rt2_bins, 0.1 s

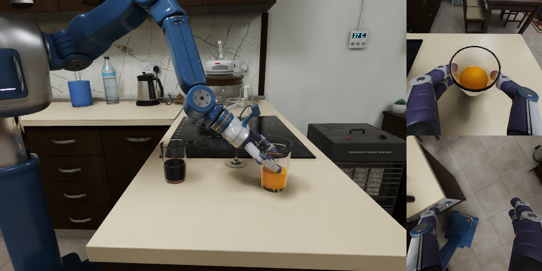R 570 -213 1290, 35 21 -91, 33 -94 -9, 126, tips 0 -75 146, 12 74 147, -12 74 147. L 656 500 974, 60 51 -62, 65 -76 0, 61, tips 0 40 145, 12 -38 147, -12 -38 147. Camera 962 5 1222, -72 62 -31, 66 75 -2

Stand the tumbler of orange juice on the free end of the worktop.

0 128 128 128 128 128 128 0 128 128 128 128 128 128 128 128 128 128 128 129 128 128 128 164 128 125 128 128 130 128 128 130 128
